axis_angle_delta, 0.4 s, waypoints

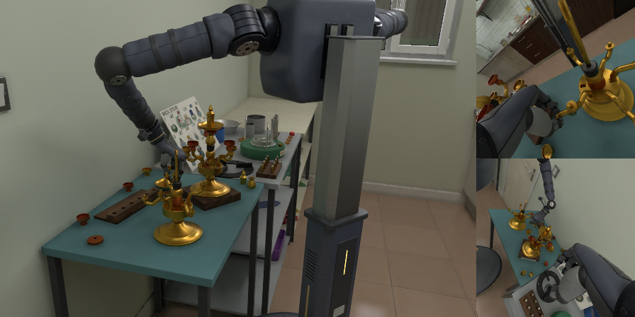R 373 -177 489, 0 0 -100, 28 96 0, 25, tips 15 19 124, 15 74 125, 6 44 74, -10 40 66, -21 40 59. L 329 312 145, 5 5 -100, 53 85 7, 0, tips 16 -36 124, 17 -58 125, 7 -45 63, -10 -43 56, -22 -42 51. Base. Camera -824 814 656, 79 -52 -33, -54 -84 3

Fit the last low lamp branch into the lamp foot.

right position: 0.0 0.0 0.0; gripper: 2.4; thumb: 0.0 0.0 0.0; index: 0.0 0.0 0.0; middle: 0.0 0.0 -0.1; ring: 0.0 0.0 0.0; little: 0.0 0.0 0.0
left position: -4.6 -1.6 1.5; rotation: -0.04 -0.02 -1.00 17.3; gripper: 0.0; thumb: 0.2 -1.5 -0.5; index: 0.2 1.4 -0.5; middle: 0.0 0.0 0.0; ring: 0.0 0.0 0.0; little: 0.0 0.0 0.0
